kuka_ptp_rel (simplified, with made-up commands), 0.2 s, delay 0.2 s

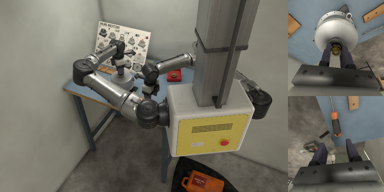R joints 91 -12 -93 95 91 -87 -126, 333 195 949, 0 0 -100, 80 -60 0, 52. L joints 107 53 -114 90 100 -80 138, 567 360 969, 0 0 -100, -97 -24 0, 27. Torso joints 274. Base. Camera -666 279 1922, 72 -3 -69, -9 -100 -4

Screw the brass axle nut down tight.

L: GRIP(0.0)
